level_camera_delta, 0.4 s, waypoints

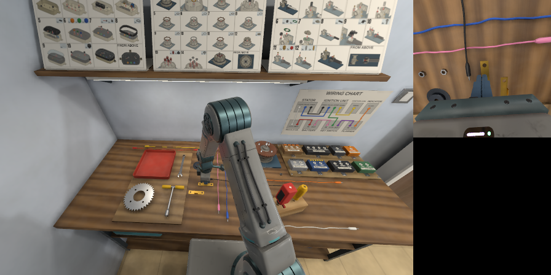R -4 737 463, 1 100 0, -6 0 -100, 1. Base. Head 2 41. Camera 761, 0 66 75, 100 0 0

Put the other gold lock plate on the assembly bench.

R500511500500500500499 B500500500
